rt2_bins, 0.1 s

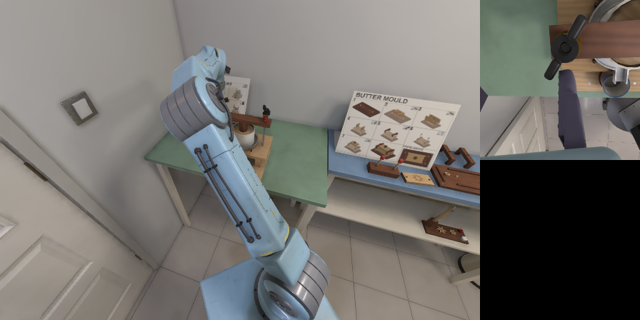R 699 -45 288, 36 -17 -92, -54 -84 -6, 72. Base. Head -23 46. Camera 14 153 677, 64 -27 -72, -39 -92 0

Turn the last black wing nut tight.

0 136 129 128 130 127 129 1 128 128 128 128 128
